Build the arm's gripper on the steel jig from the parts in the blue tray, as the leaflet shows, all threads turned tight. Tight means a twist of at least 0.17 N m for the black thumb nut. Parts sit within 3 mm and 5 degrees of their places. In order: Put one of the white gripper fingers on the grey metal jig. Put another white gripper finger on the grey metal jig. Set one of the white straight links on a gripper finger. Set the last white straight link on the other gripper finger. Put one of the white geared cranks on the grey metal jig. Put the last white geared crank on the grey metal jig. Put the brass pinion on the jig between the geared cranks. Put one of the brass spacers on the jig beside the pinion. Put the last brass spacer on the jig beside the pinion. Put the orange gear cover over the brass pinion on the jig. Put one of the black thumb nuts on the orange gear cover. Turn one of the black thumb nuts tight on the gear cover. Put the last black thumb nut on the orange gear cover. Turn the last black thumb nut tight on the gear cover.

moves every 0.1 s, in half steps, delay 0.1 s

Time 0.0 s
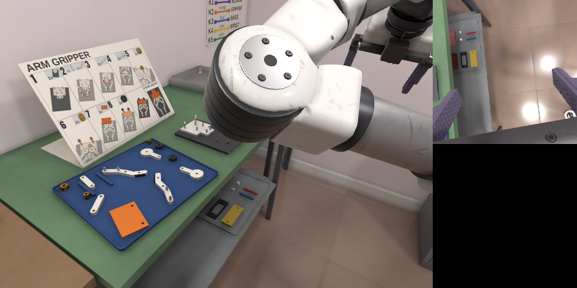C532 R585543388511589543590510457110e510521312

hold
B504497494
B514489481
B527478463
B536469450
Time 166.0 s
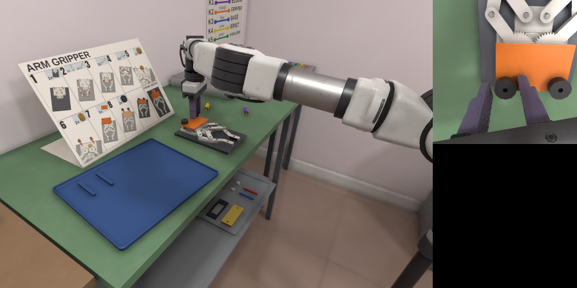C532 R484603465499600501491501400032e511536378

R500500500500382500500
R500500500500382500500
R500498500500384500500
R500500500500384500500
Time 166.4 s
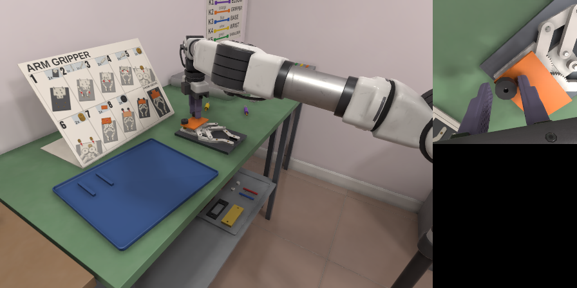C532 R484603465499600501567501426032e511535379

R500500500500384500500
R500500500500382500500
R500500500500382500500
R500500500500382500500
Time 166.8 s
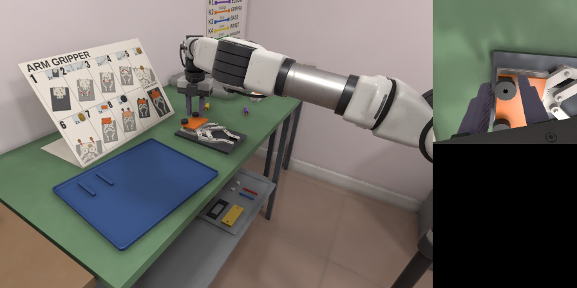C532 R484603465499600501600501497032e512533379

R500500500500384500500
R500498500500384500500
R501500498500382500500
R500500500500382500500
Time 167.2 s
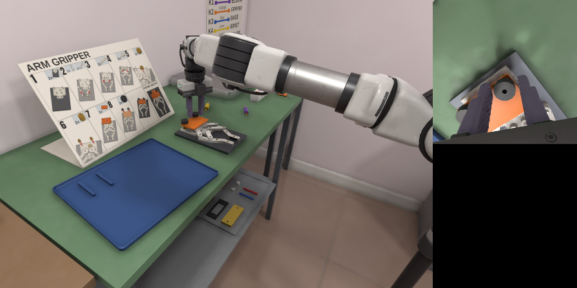C532 R484603465500600501571500571032e512532379

R500500500500382500500
R500500500500384500500
R501500498500384500500
R500500500500382500500
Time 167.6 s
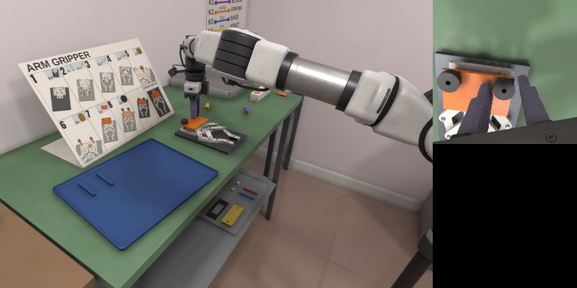C532 R484603465500600501497499600032e512530379

R498500499498382499500
R500500500498382499500
R500498500500390500500
R500498500500428500500
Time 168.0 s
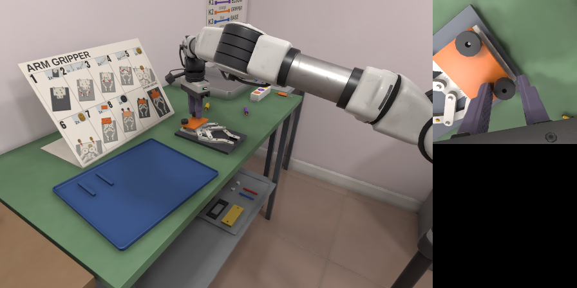C532 R484603465500600501425499566032e513527380

hold
hold
R502502501500500500468
hold
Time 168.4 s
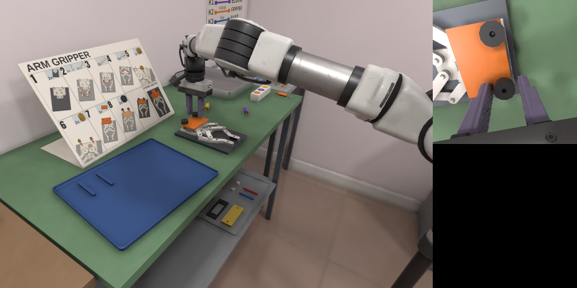C532 R484603464500600501413499548032e513527380

hold
hold
hold
hold
R499500502500546500500
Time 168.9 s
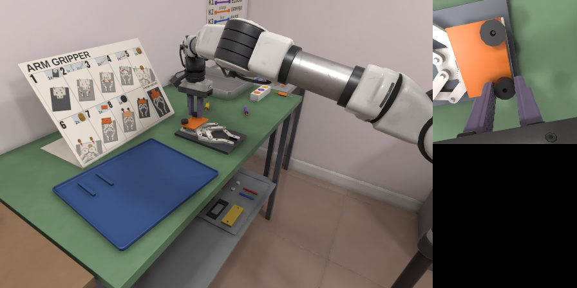C532 R484603464500600501412499548024e513527380

R499500502500592500500
R499500502502616501500
R499500502502616501500
R499500502502618501500
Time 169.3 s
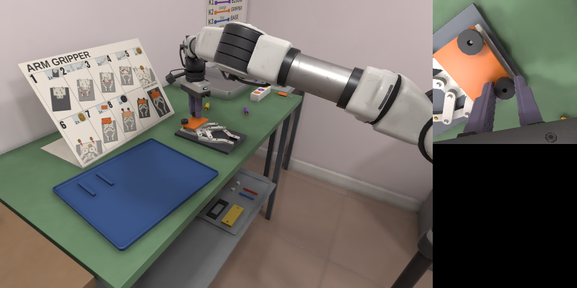C532 R484603464500600501455499589024e513529380

R499500502502618501500
R499500502502618501500
R499500502503618499500
R499500502501618498500
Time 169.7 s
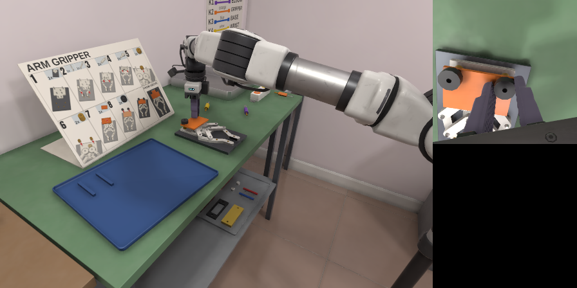C532 R484603464499600500534500594024e512532379

R499500502501616498500
R501500503503616499500
R501500503503618499500
R501500503503618499500
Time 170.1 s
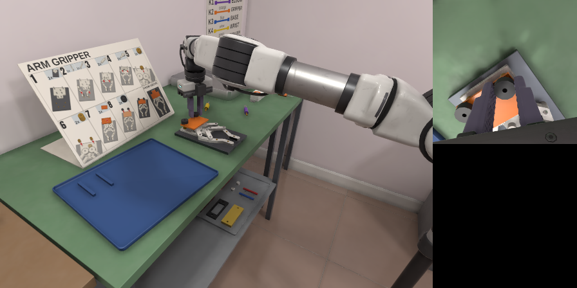C532 R484603464499600500591500540024e512534379

R501500503503618499500
R501500503501618498500
R501500503501618498500
R501500503501618498500
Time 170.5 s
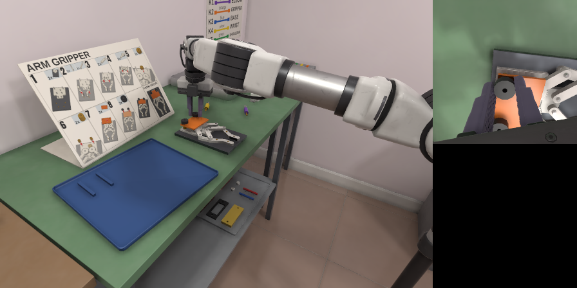C532 R484603464499600500592501461024e511535378

R501500503501616498500
R501500503501616498500
R501500503500618500500
R501500503500618500500
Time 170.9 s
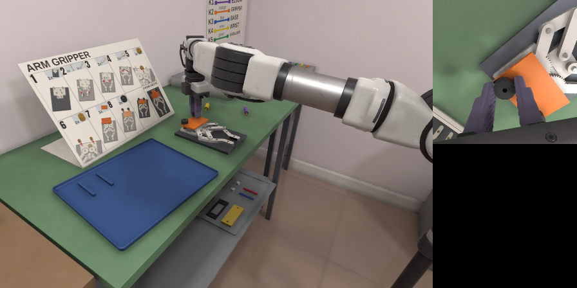C532 R484603464499600500535501406024e511537378

R501500503500618500500
R501500503500618500500
R501500503501618498500
R501500503501618498500
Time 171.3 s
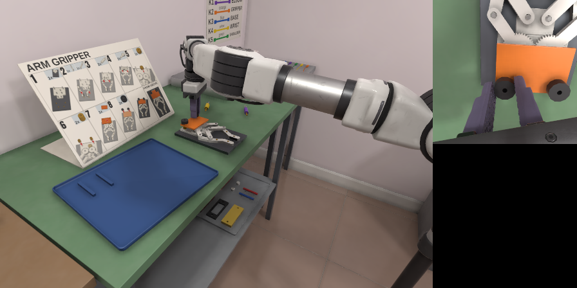C532 R484603464499600501455500410024e511538378

R501500503500610500510
R501500503502572501509
hold
hold
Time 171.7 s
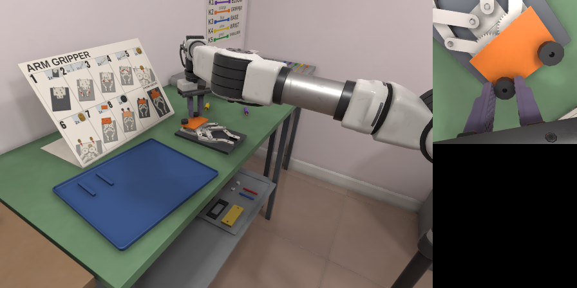C532 R484603464499600501412500453029e511539378

R500500500500500500500
hold
hold
hold
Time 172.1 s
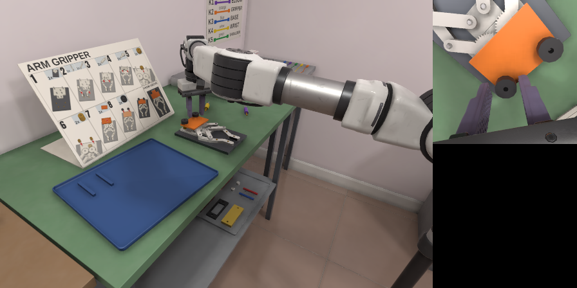C532 R484603465499600501411500454033e511539378

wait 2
R500500500500454500500
R500500500500410500500
R500500500500384500500e502486501
R500500500500382500500
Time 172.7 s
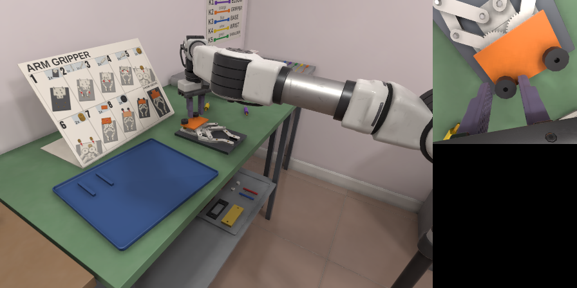C532 R484603465499600501436500423033e511538378

R500500500500382500500
R500500500501382498500
R500500500501382498500
R500500500500382500500
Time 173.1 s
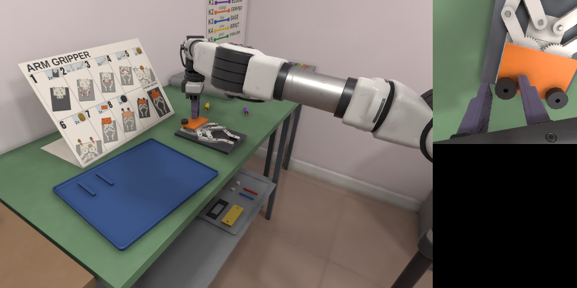C532 R484603465499600501513501401033e511536378

R500500500500382500500
R500500500500382500500
R500500500500382500500
R500500500500382500500
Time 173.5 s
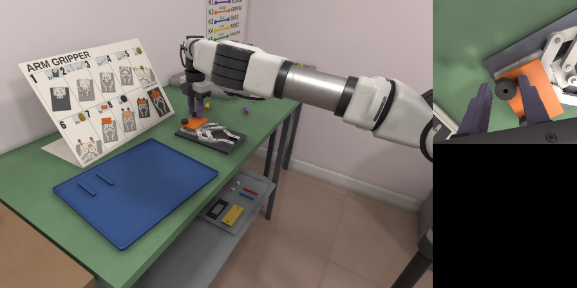C532 R484603465499600501581501442033e511535378

R500500500500382500500
R500500500500382500500
R500500500500382500500
R500500500500382500500
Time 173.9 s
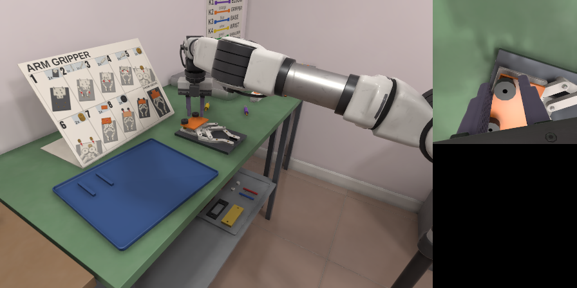C532 R484603465499600501598501520033e512533379

R500500500500382500500
R500500500500382500500
R500500500500382500500
R500500500500382500500
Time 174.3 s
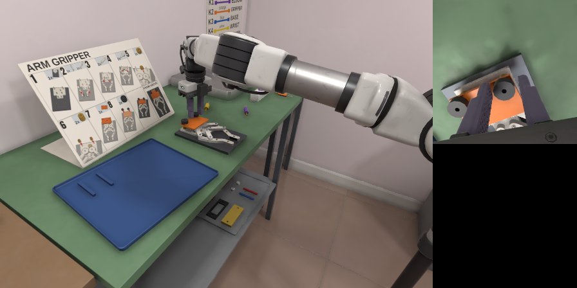C532 R484603465499600501552500585033e512532379

R500500500500382500500
R498500499500382500500
R500498500500382500500
R500500500500382500500
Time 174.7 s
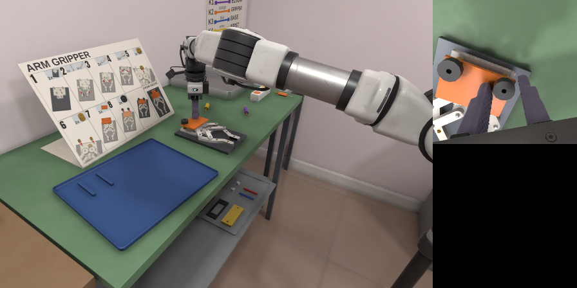C532 R484603465499600501473499596033e513529380

R500500500500382500500
R501500498500390500500
R500500500500428500500
R500500500500470500500
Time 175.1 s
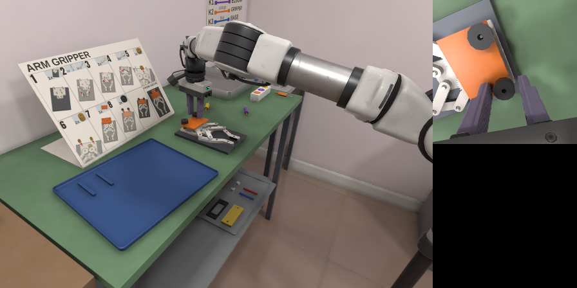C532 R484603464499600501413499550033e513527380

hold
R500500500500500500467
hold
hold
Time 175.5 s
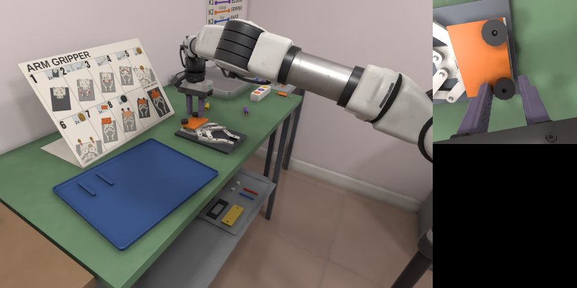C532 R484603465499600501411499545033e513527380

hold
hold
hold
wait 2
R500500500500546500500
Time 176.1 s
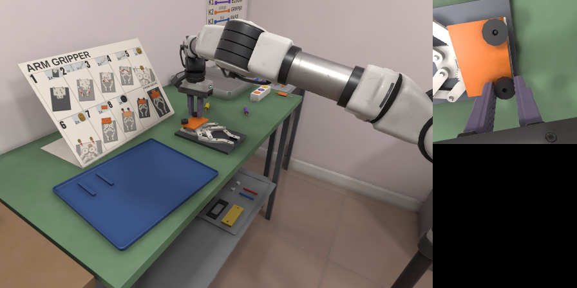C532 R484603465499600501411499545023e513527380

R500500500500592500500
R500500500500616500500
R500500500500616500500
R499500502500618500500
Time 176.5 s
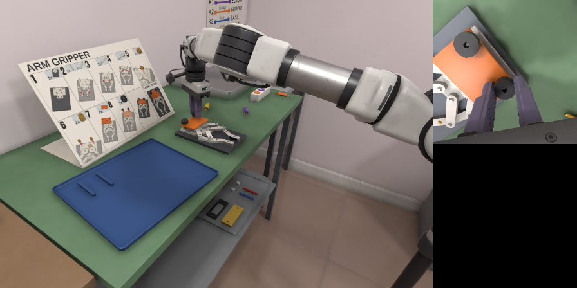C532 R484603464499600501461499592023e513530380

R499500502500618500500
R499500502500618500500
R499500502501618498500
R499500502501618498500
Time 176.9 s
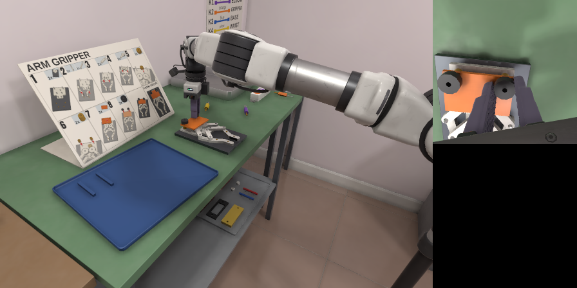C532 R484603464499600500541500591023e512532379

R499500502500618500500
R499500502502618501500
R501500503502618501500
R501500503503618499500
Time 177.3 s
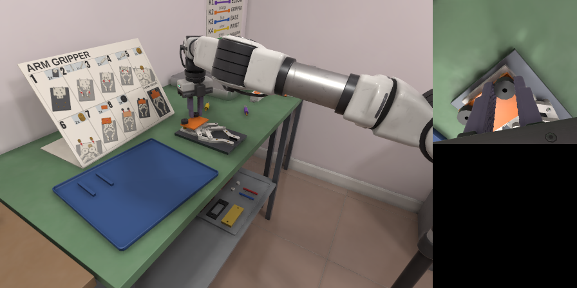C532 R484603464499600500594501533023e511534379

R501500503501620498500
R501500503501620498500
R501500503500618500500
R501500503502618501500
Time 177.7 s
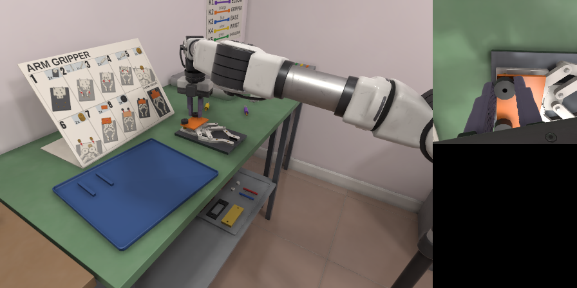C532 R484603464499600500588501453023e511536378

R501500503503618499500
R501500503501618498500
R501500503500618500500
R501500503500618500500
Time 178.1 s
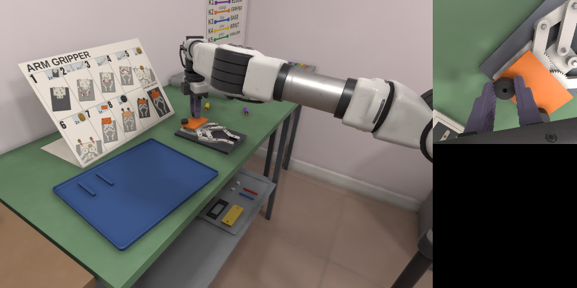C532 R484603464500600501526501403023e511537378

R501500503500618500500
R501500503500618500500
R501500503502618501500
R501500503502618501500
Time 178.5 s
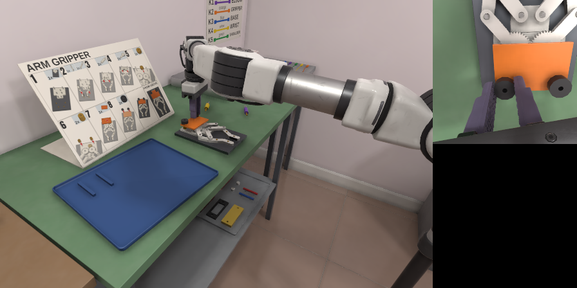C532 R484603464499600500447500415023e511538378

R501500503501612498510
R501500503501574498500
hold
hold
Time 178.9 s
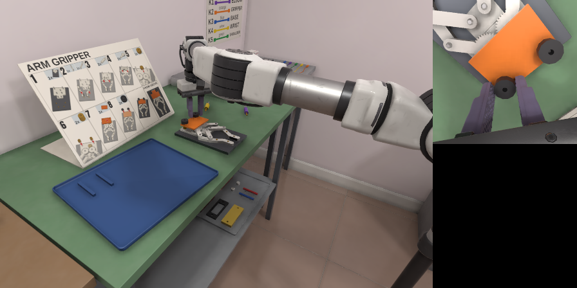C532 R484603465500600501411500454033e511539378

R500502500500500500500
hold
hold
hold
